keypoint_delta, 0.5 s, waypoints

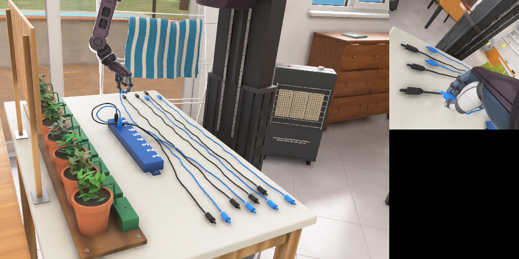R -238 480 1424, 4 99 -11, 99 -6 -12, 10, tips 12 28 105, 20 50 106, 5 51 106, -8 35 49, -18 34 45. Base. Camera 536, 4 40 92, 100 -9 0

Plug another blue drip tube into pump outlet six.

R499483498511499498490500501t501504499i500499500m500498499r500499504l501500503 B500500500
